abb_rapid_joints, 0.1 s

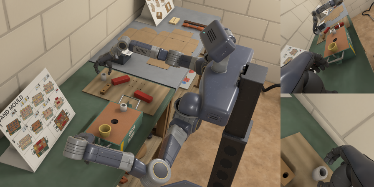R joints 26 74 -59 45 60 -61 -6, 721 -218 925, 0 0 -100, 95 30 0, 50, tips 15 15 124, 24 79 126, 6 79 125, -10 40 66, -21 39 60. L joints 84 85 -62 60 121 -109 -79, 391 479 1062, 6 -17 -98, -35 92 -17, 62, tips 15 -8 125, 21 -85 126, 4 -85 126, -13 -86 122, -28 -87 109. Torso joints 552. Base. Camera -123 1276 2109, 29 -73 -61, -91 -42 7
T_ROB_R: MoveAbsJ [25.6,73.5,-59.3,45.5,59.8,-61.5,-5.6], vmax, fine, tool0;
T_ROB_R: g_MoveTo 49.6;
T_ROB_R: Set_thumb [15.0,14.6,124.3];
T_ROB_R: Set_index [23.6,79.0,125.6];
T_ROB_R: Set_middle [6.3,79.4,125.1];
T_ROB_R: Set_ring [-9.8,40.3,66.1];
T_ROB_R: Set_little [-21.4,38.9,60.0];
T_ROB_L: MoveAbsJ [83.5,84.5,-62.2,60.5,120.8,-109.4,-78.9], vmax, fine, tool0;
T_ROB_L: g_MoveTo 62.2;
T_ROB_L: Set_thumb [15.0,-7.8,124.5];
T_ROB_L: Set_index [21.2,-84.9,125.6];
T_ROB_L: Set_middle [3.8,-85.1,125.6];
T_ROB_L: Set_ring [-12.8,-85.8,121.9];
T_ROB_L: Set_little [-27.7,-87.4,109.2];
Set_torso [552.1];
Set_base [0.0,0.0,0.0];

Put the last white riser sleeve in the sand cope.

T_ROB_R: MoveAbsJ [25.6,72.1,-59.5,45.3,59.1,-60.2,-6.0], vmax, fine, tool0;
T_ROB_R: g_MoveTo 49.7;
T_ROB_R: Set_thumb [15.1,14.6,124.1];
T_ROB_R: Set_index [23.6,79.4,126.1];
T_ROB_R: Set_middle [6.3,79.5,124.9];
T_ROB_R: Set_ring [-9.8,40.3,65.3];
T_ROB_R: Set_little [-20.7,39.0,59.4];
T_ROB_L: Set_thumb [15.0,-7.9,124.5];
T_ROB_L: Set_index [21.2,-85.1,125.6];
T_ROB_L: Set_middle [3.8,-84.7,125.5];
T_ROB_L: Set_ring [-12.7,-85.3,121.8];
T_ROB_L: Set_little [-27.8,-87.4,109.2];
Set_base [0.0,0.2,0.0];
